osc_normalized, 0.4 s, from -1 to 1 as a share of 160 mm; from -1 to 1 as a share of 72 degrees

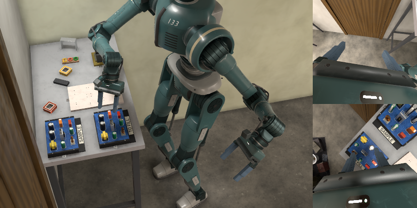R 418 48 973, 30 27 -92, 67 -75 0, 55. L 174 559 1016, 75 -3 -66, -24 -94 -23, 110. Base. Camera 848 1212 2300, -34 -59 -73, -87 49 0

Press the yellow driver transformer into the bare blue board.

[-0.056, -0.045, 0.098, -0.002, 0.010, -0.051, -0.99, 0.000, 0.000, 0.000, 0.000, 0.000, 0.000, -1.00, 0.000, 0.000, 0.000]
